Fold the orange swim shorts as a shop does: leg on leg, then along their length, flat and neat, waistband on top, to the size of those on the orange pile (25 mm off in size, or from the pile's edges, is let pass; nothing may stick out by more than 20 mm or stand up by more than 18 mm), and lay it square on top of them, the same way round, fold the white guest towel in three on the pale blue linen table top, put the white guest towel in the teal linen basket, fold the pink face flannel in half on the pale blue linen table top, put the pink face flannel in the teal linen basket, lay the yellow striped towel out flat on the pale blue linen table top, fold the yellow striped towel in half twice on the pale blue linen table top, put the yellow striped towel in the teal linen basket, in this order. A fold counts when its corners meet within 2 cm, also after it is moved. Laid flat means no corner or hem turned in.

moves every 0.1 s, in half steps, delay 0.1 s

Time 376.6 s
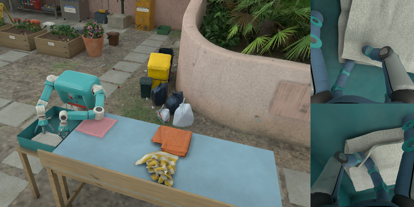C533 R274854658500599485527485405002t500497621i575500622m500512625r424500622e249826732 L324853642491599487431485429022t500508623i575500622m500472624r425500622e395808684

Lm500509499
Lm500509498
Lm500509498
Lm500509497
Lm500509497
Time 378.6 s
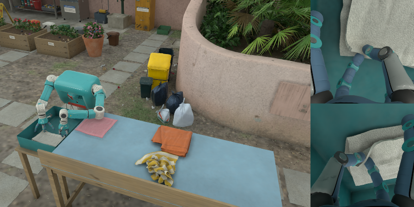C533 R274850659500599484528485405002t500497621i575500622m500512625r424500622e249825732 L324850644491599487431484429001t500510624i575500622m500495620r425500622e397806684

R512492516 L504500514
R512496512 L504504512
R510500510 L502506510
R510502510 L502508508
R508502510 L502510508
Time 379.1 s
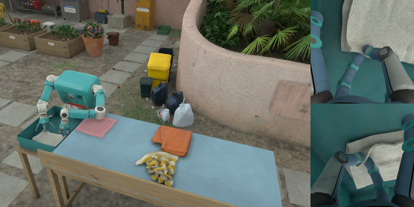C533 R276850661500599485528485405002t500497621i575500622m500512625r424500622e249827733 L325850646491599487431484429001t500510624i575500622m500495620r425500622e398807685

R508504508 L502510506
R506502506 L500510504
R506498506
hold
hold
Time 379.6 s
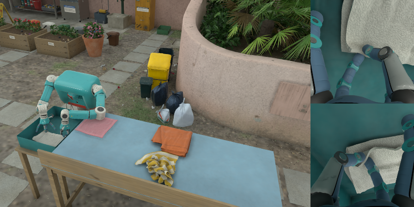C533 R276853661500599484528485405002t500497620i575500622m500512625r424500622e249829733 L326853647491599487431485429001t500510624i575500622m500495620r425500622e399808685

hold
hold
hold
L500498504
hold
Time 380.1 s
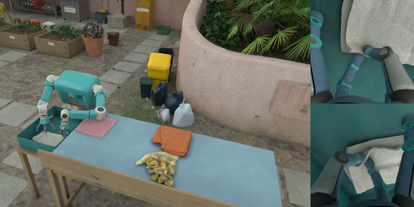C533 R276853661500599484528485405002t500497620i575500622m500512625r424500622e249829733 L326852647491599487431484429001t500510624i575500622m500495620r425500622e399808685

hold
hold
R506494508 L500500506
R506494510 L502500508
R506494512 L502500510
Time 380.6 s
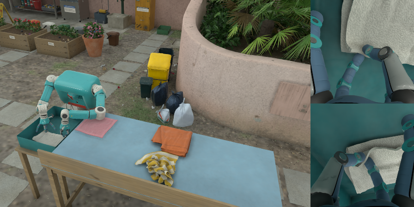C533 R276853661500599484528485405002t500497620i575500622m500512625r424500622e249829733 L325852647491599487431484429001t500510624i575500622m500495620r425500622e399808685

R506496510 L502500510
R506496508
hold
hold
hold
